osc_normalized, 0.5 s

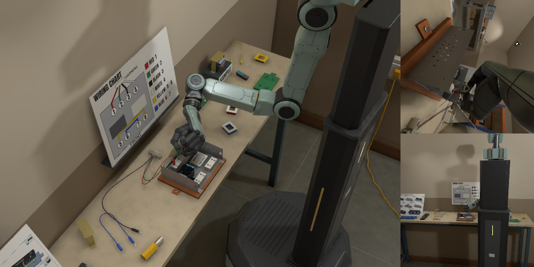R 342 377 97, 16 89 -43, -98 21 5, 0, tips 22 43 129, 25 64 131, 8 53 80, -13 50 71. Base. Camera -427 1306 1472, 40 -56 -73, -81 -59 0

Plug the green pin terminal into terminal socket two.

[0.003, -0.002, -0.075, 0.000, 0.000, 0.000, 1.00, 0.000, 0.000, 0.000, 0.000, 0.000, 0.000, 0.000, 0.000, 0.000, 0.000, 0.000, 0.000, 0.000, 0.000, 0.000]
